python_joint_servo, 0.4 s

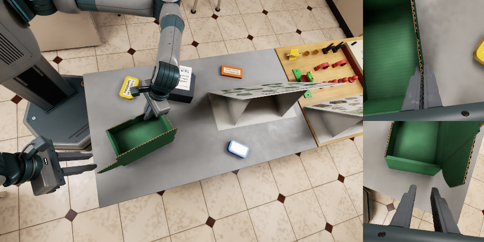R joints 94 31 -78 111 88 -74 7, 595 2 137, 23 42 -88, 95 -28 12, 28. L joints 84 54 -77 105 102 -88 -56, 574 257 43, -6 -30 -95, -96 28 -3, 3. Torso joints 546. Base. Camera 775 119 769, -11 30 -95, 70 70 14
right.servo_j([1.639, 0.533, -1.366, 1.944, 1.536, -1.299, 0.121])
right.gripper.move(0.028)
left.servo_j([1.470, 0.944, -1.342, 1.827, 1.788, -1.528, -0.972])
left.gripper.move(0.003)
torso.move(0.546)
base.move(0.000, 0.000, 0.000)

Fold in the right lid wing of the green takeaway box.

right.servo_j([1.469, 0.682, -1.263, 1.813, 1.668, -1.049, -0.199])
left.servo_j([1.470, 0.946, -1.339, 1.824, 1.797, -1.528, -0.976])
left.gripper.move(0.000)
torso.move(0.542)
